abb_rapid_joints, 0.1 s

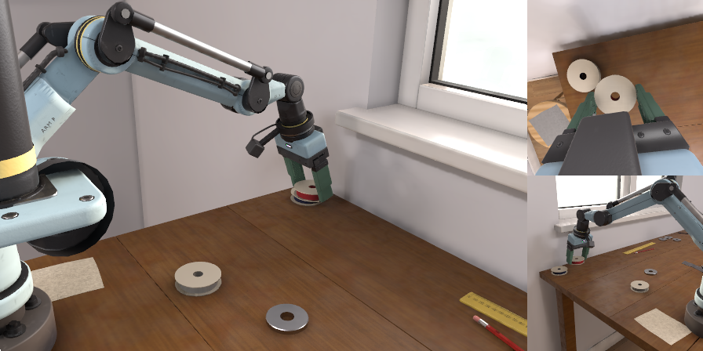R joints -8 51 114 -3 71 8, 588 68 64, 32 0 -95, 0 -100 0, 71. Camera -18 -634 462, 53 76 -38, 82 -57 1
MoveAbsJ [-7.6,51.0,113.7,-2.8,71.4,8.0], vmax, fine, tool0;
g_MoveTo 71.0;

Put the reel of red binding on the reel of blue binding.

MoveAbsJ [-11.5,59.2,108.3,-4.0,71.4,12.1], vmax, fine, tool0;
g_MoveTo 56.0;
